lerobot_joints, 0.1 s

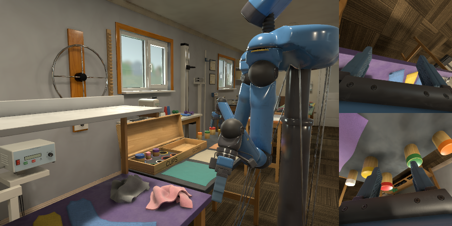R joints 65 17 111 3 -104 -4, 301 -665 117, 21 -34 -92, 86 51 1, 61. L joints 62 -6 134 0 -103 -62, 252 539 94, 20 37 -91, -4 93 37, 94. Torso joints 631. Base. Camera 236 1239 441, 23 -97 -12, -97 -23 -1
{"right_j1.pos": 65.0, "right_j2.pos": 16.5, "right_j3.pos": 111.0, "right_j4.pos": 2.7, "right_j5.pos": -104.4, "right_j6.pos": -4.5, "right_grip.pos": 65, "left_j1.pos": 62.1, "left_j2.pos": -6.0, "left_j3.pos": 133.9, "left_j4.pos": 0.1, "left_j5.pos": -103.0, "left_j6.pos": -62.2, "left_grip.pos": 100, "t1.pos": 630.8, "forward.pos": 0.0, "left.pos": 0.0, "turn_left.pos": 0.0}

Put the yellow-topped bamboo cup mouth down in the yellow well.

{"right_j1.pos": 68.3, "right_j2.pos": 21.4, "right_j3.pos": 103.1, "right_j4.pos": 1.7, "right_j5.pos": -101.4, "right_j6.pos": -3.9, "right_grip.pos": 65, "left_j1.pos": 62.1, "left_j2.pos": -6.0, "left_j3.pos": 133.9, "left_j4.pos": 0.1, "left_j5.pos": -103.0, "left_j6.pos": -62.2, "left_grip.pos": 100, "t1.pos": 630.8, "forward.pos": 0.0, "left.pos": 0.1, "turn_left.pos": 0.0}
